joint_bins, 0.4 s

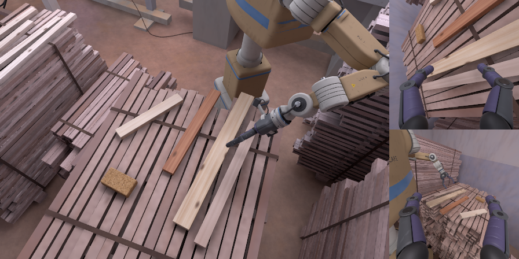R joints 30 62 -30 141 -29 16 155, 270 -73 1342, 8 99 -7, 98 -7 18, 126, tips 0 -74 146, 0 74 147. L joints 120 124 -119 123 -54 -5 107, 307 503 1133, 67 -16 -73, -71 -41 -57, 89, tips 0 56 146, 0 -50 147. Torso joints 710. Camera 568 850 1874, -16 -49 -85, -95 31 0

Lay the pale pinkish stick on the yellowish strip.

128 128 128 128 128 128 128 255 128 128 128 128 128 128 108 75 120 120 122 83 65 141 128 124 128 128 136 127 128
